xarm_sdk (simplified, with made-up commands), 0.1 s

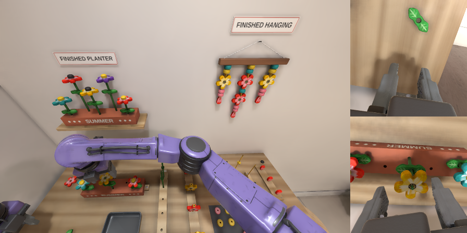R 424 209 164, 13 1 -99, -6 100 0, 64. L 321 439 111, 1 0 -100, -98 19 -1, 30. Base. Camera 135 -18 642, 78 -18 -60, -22 -97 0
right.set_servo_cartesian([423.5, 208.6, 163.5, -179.9, 7.4, -176.4])
right.set_gripper_position(574)
left.set_servo_cartesian([320.8, 438.9, 111.3, -179.7, -0.1, -100.8])
left.set_gripper_position(273)
base.move(0.0, 0.0, 0.0)

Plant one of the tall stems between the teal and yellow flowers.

right.set_servo_cartesian([412.6, 169.5, 191.4, -180.0, 6.9, -178.9])
left.set_servo_cartesian([325.8, 407.3, 121.1, -179.7, -0.1, -100.8])
